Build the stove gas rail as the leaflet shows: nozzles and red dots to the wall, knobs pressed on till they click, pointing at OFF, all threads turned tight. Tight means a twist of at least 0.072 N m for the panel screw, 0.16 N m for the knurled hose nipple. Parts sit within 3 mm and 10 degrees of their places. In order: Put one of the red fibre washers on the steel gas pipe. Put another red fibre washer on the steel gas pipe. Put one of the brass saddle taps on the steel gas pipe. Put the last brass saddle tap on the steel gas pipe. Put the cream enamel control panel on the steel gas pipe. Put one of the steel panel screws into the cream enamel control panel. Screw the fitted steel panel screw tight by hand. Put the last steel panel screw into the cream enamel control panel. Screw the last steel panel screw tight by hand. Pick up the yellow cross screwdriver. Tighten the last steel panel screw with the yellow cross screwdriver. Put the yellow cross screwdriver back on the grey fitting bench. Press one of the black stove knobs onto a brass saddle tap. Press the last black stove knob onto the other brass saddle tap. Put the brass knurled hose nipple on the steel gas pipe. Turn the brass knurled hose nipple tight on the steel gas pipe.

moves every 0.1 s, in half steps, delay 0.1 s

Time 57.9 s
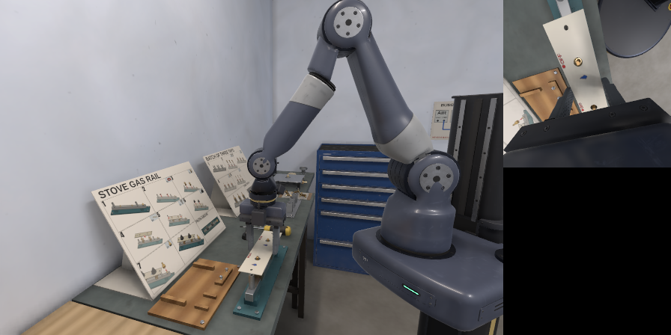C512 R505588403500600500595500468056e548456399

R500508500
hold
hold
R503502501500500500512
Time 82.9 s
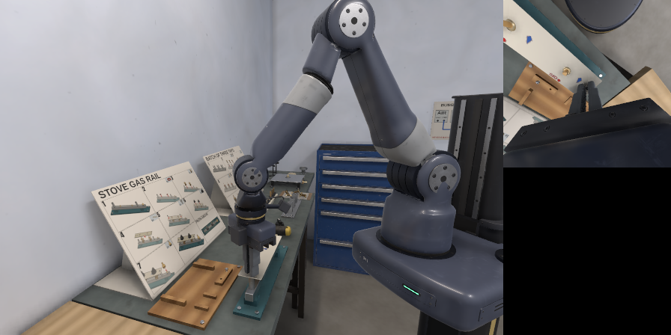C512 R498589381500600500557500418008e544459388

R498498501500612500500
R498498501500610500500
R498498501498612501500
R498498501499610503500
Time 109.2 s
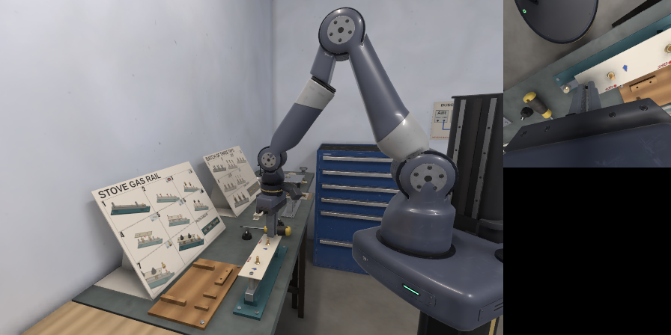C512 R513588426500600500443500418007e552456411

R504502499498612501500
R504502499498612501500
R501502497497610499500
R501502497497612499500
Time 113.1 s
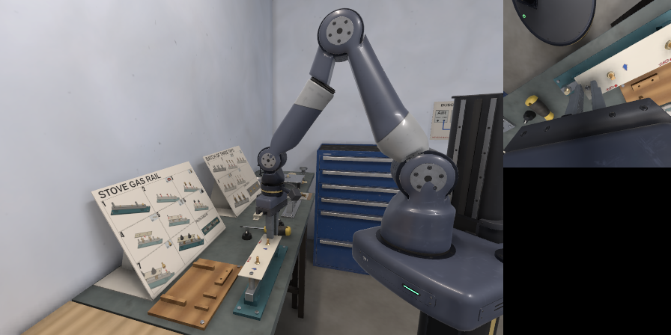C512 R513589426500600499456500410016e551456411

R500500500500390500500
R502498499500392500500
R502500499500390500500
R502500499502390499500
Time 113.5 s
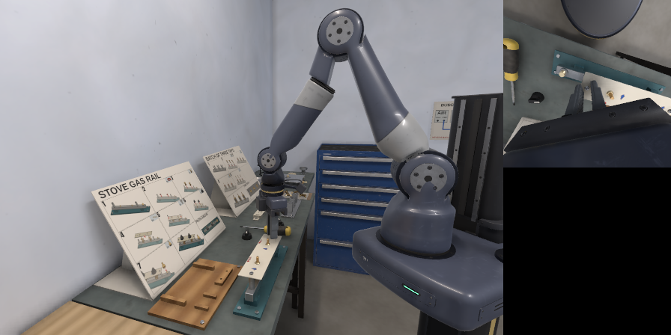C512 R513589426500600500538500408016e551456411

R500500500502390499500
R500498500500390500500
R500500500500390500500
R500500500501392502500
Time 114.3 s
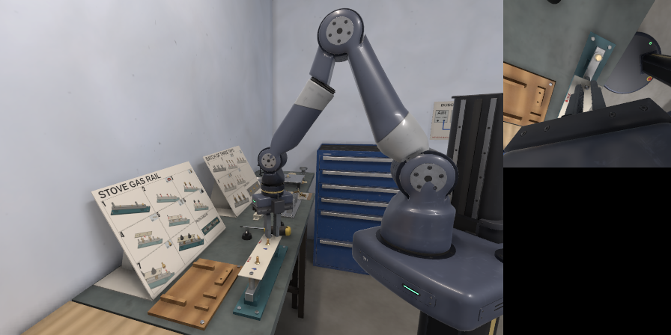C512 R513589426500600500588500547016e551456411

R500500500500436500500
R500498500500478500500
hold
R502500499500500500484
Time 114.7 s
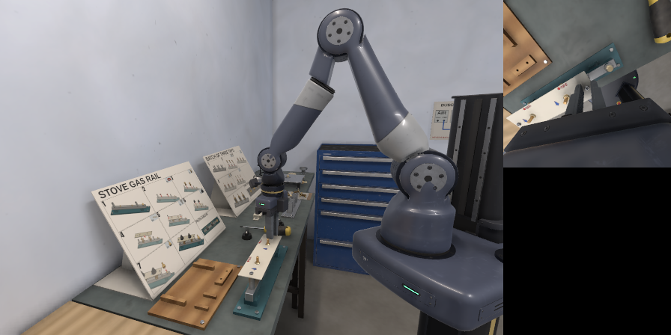C512 R513589426500600500555500584016e551456411

hold
hold
hold
R500500500500508500500
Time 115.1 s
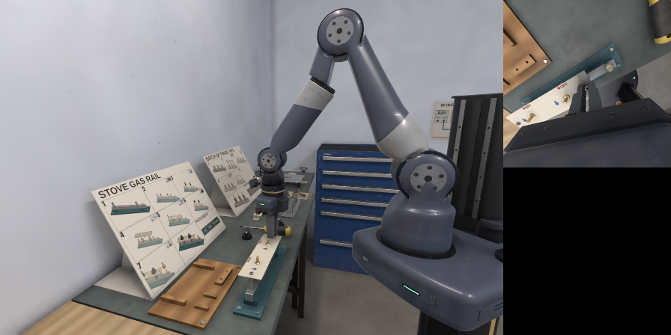C512 R513589426500600500555500584008e551456411

R500500500500548500500
R500500500500588500500
R500500500500606500500
R500500500498608501500
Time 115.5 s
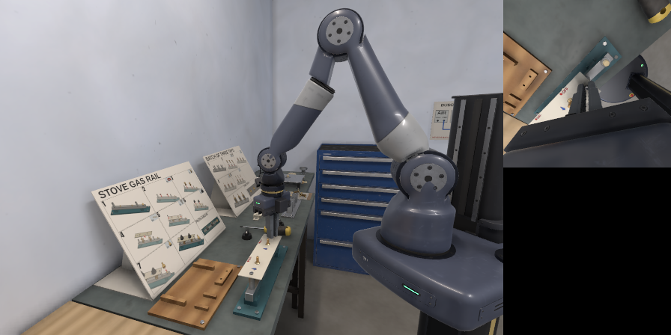C512 R513589426500600500580500560008e551456411

R500500500498610501500
R503500501500612500500
R503500501500610500500
R503500501500610500500
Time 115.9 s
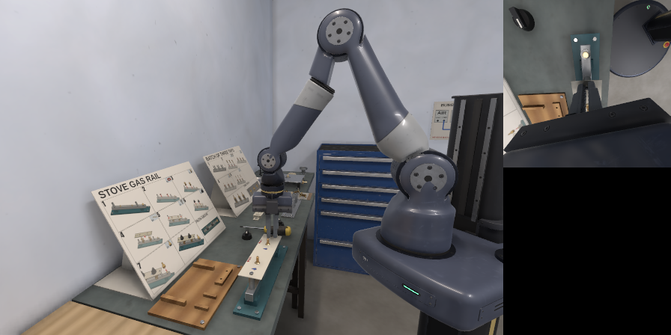C512 R513589426500600500598500481008e551456411

R503500501500608500500
R503500501500612500500
R503498501498610501500
R504498499497610499500
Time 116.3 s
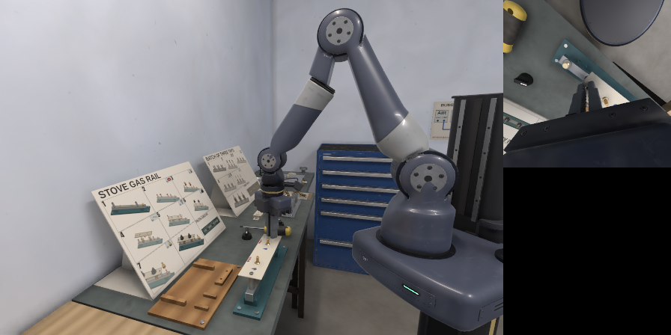C512 R513589426500600500552500414008e551456411

R504498499499610498500
R504498499499610498500
R504498499498610501500
R504498499498610501500
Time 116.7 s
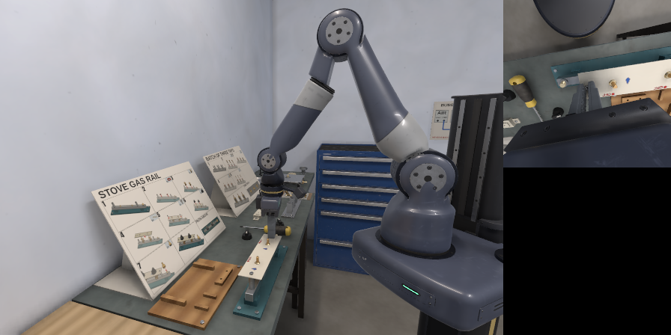C512 R513589426500600500471500404008e551456411

R504498499497608499500
R504498499497610499500
R504498499498612501500
R503498497500612500500
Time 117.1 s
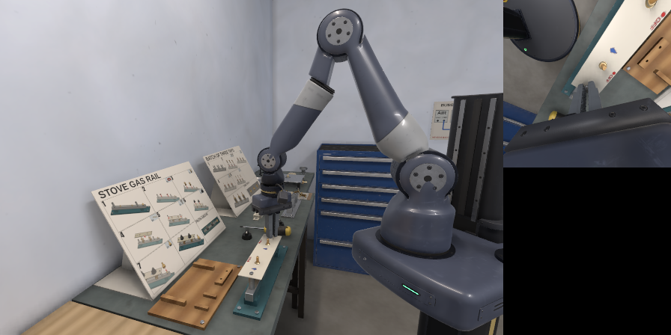C512 R513589426500600500410500457008e551456412

R501498497500608500500
R501498497498610501500
R501498497498612501500
R501498497498612501500
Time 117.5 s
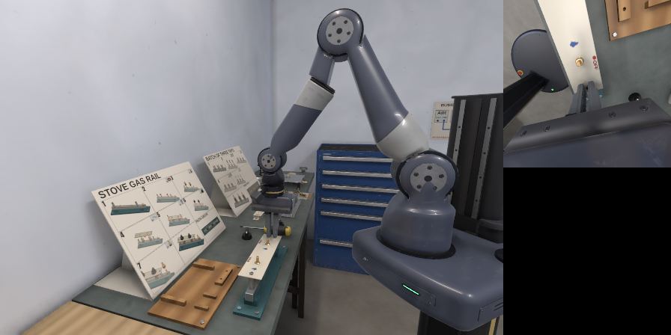C512 R513589426500600500408500538008e551456411

R501498497498610501500
R501498497498610501500
R501498497498610501500
R499498498498602501510
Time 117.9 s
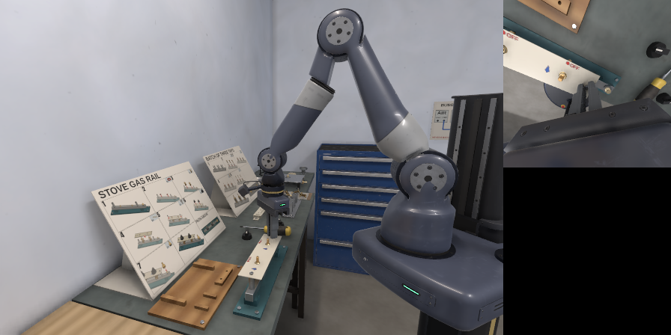C512 R513589426500600500467500595008e551456411

R500498500500564500508
R502498499500522500500
hold
hold
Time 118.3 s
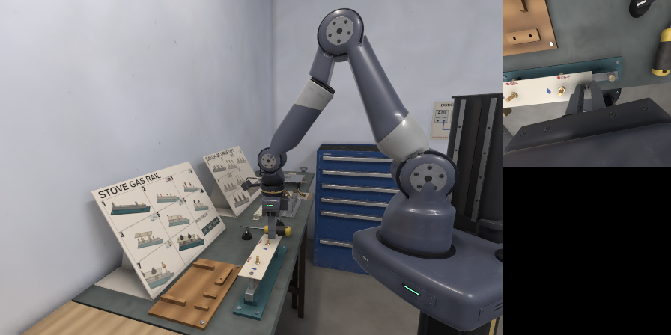C512 R513589426500600500516500599016e551456411

R500500500
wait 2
R500500500500454500500
R500500500500406500500
R502498499500392500500
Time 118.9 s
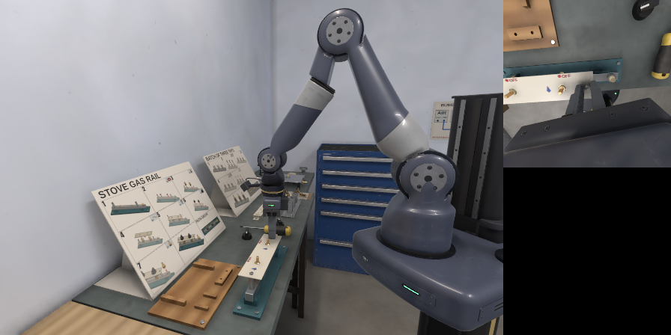C512 R513589426500600500502500600016e551456411

R502498499500390500500
R501500502502392499500
R501500502502388499500
R500500500500388500500
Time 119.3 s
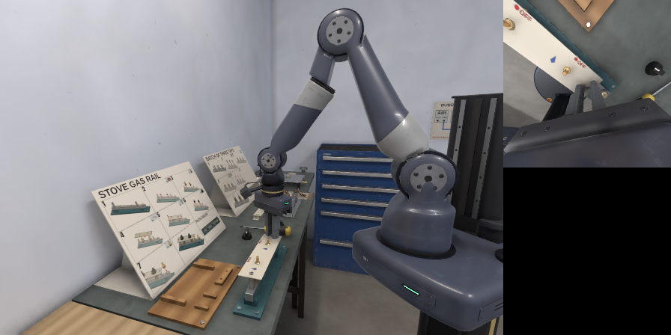C512 R513589426500600500428500569016e551456411

R502498499500390500500
R502498499500392500500
R500500500500392500500
R500500500500390500500
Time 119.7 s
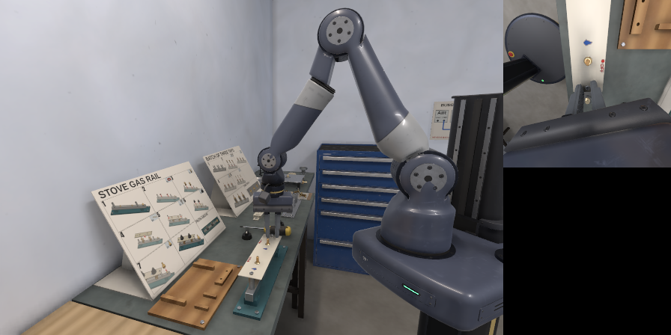C512 R513589426500600500400500493016e551456411

R500500500500388500500
R502500499500390500500
R502500499500388500500
R500498500502388499500
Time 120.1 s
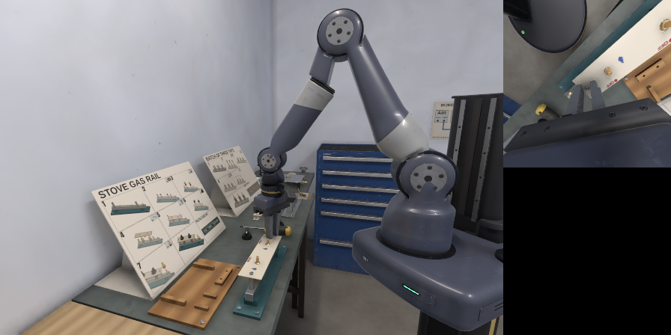C512 R513589426500600500438500421016e551456411

R500498500502390499500
R500500500500390500500
R500500500500388500500
R501500502500388500500
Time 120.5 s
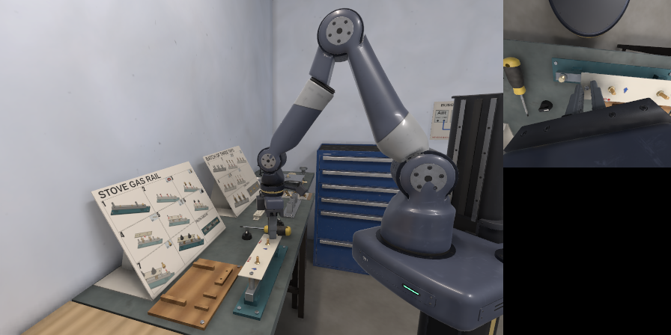C512 R513589426500600500517500401016e551456411

R502498499500390500500
R502498499501390502500
R500500500501390502500
R500500500502390499500
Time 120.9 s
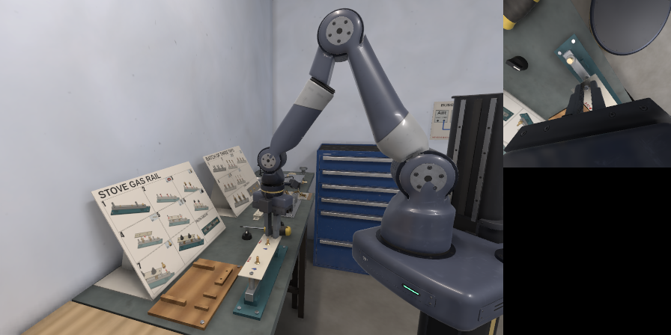C512 R513589426500600500585500448016e551456411

R502500499502390499500
R502498499500390500500
R501498502500392500500
R501500502500390500500
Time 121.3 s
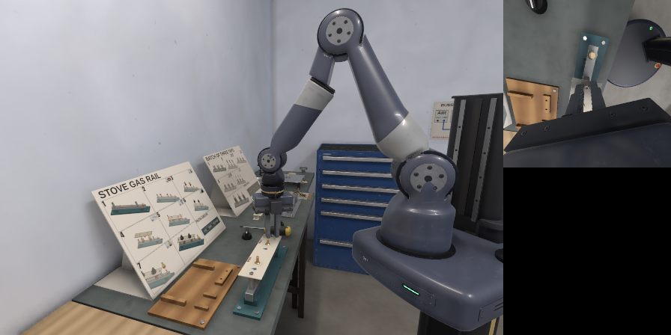C512 R513589426500600500596500528016e551456411

R500500500501398502500
R500500500501434502500
hold
R502500499500496500500
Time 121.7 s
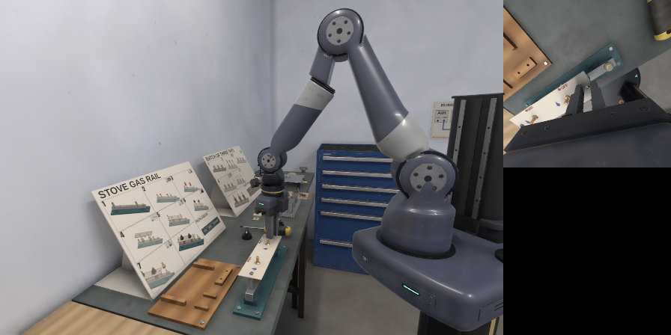C512 R513589426500600500556500583016e551456411

R502498499500500500484
hold
hold
R500500500
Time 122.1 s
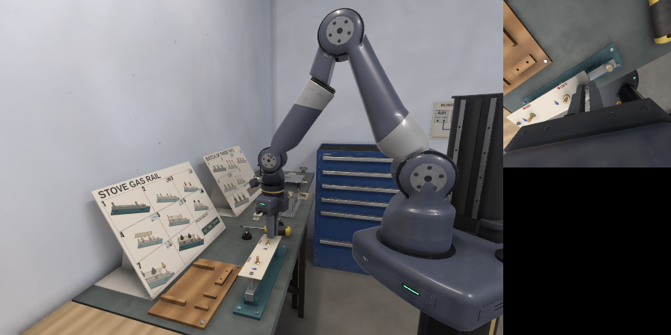C512 R513589426500600500555500584009e552456411

R500500500500508500500
R500500500500546500500
R500500500500588500500
R500500500500606500500
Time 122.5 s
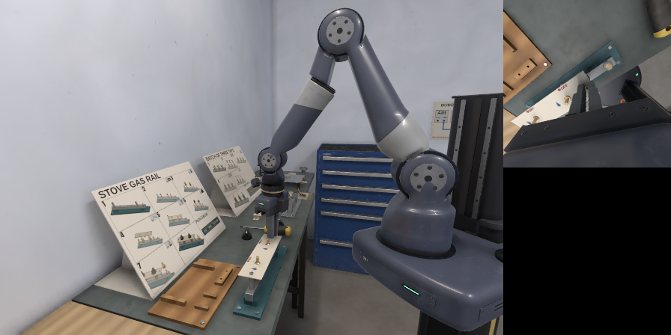C512 R513589426500600500567500574008e551456411

R500500500500610500500
R500500500498610501500
R503500501498610501500
R503500501500610500500
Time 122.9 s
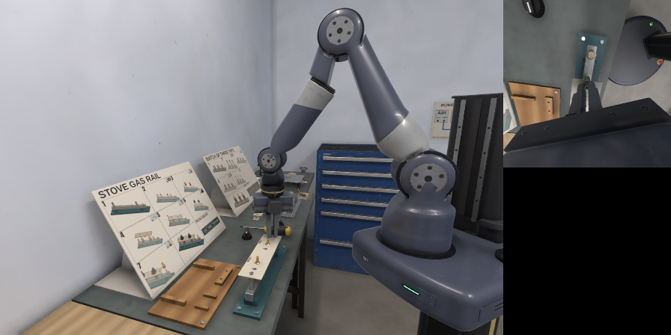C512 R513589426500600500600500502008e551456411

R503500501499608498500
R503500501497608499500
R503500501498612501500
R503500501500610500500
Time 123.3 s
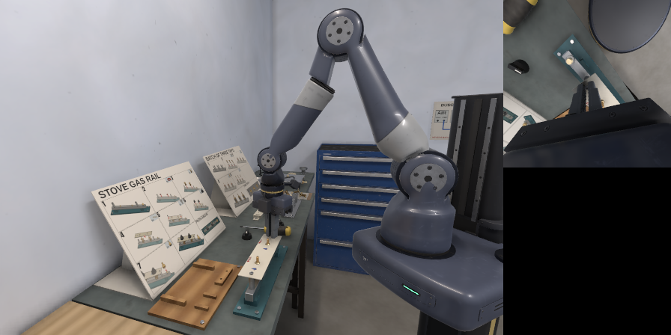C512 R513589426500600500568500427008e551456411

R504500499499608498500
R504500499499610498500
R504500499497612499500
R504500499498610501500
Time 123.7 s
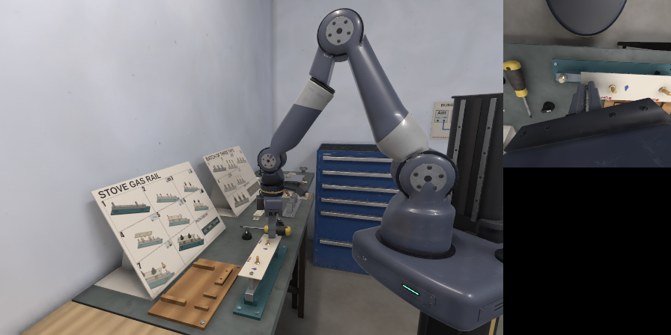C512 R513589426500600500491500400008e551456411

R504500499498608501500
R504500499497608499500
R504500499497612499500
R504500499500612500500
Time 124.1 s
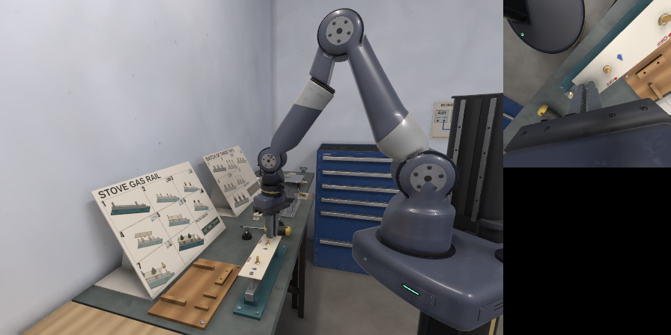C512 R513589426500600500421500439008e551456411

R503500497500610500500
R501500497498610501500
R501500497498608501500
R501498497498610501500
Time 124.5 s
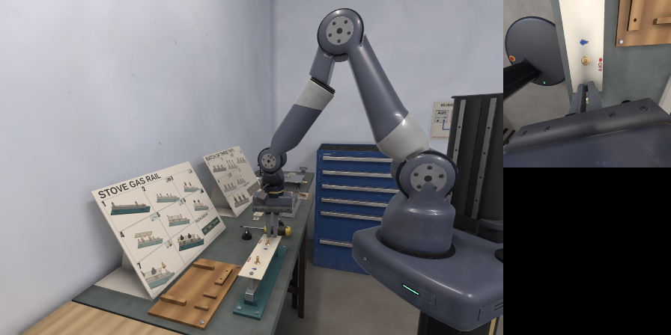C512 R513589426500600501402500519008e551456411

R501498497498612501500
R501498497498612501500
R501498497498610501500
R501498497498610501500
